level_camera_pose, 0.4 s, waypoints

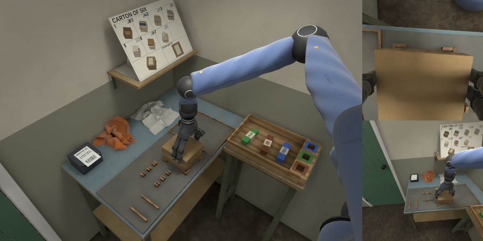R 29 880 785, 0 100 0, -62 1 -79, 136, tips 0 -80 178, 15 78 179, -15 78 179. Base. Camera 988, 0 67 75, 100 0 0
R507720446500600500438501421136t500500500i500500500m500500500 B500500500

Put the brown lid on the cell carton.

R507721446501600501438501421135t500499500i500501500m500501500
